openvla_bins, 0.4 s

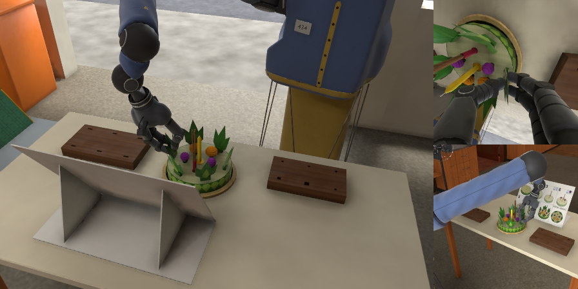R -139 -1 1082, 30 62 73, -93 2 37, 0, tips 0 -12 176, 15 10 178, -15 10 178. Base. Camera 1542, 2 -80 -60

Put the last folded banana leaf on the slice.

128 128 128 128 128 128 4 128 109 137 128 145 135 128 143 134 128 128 128
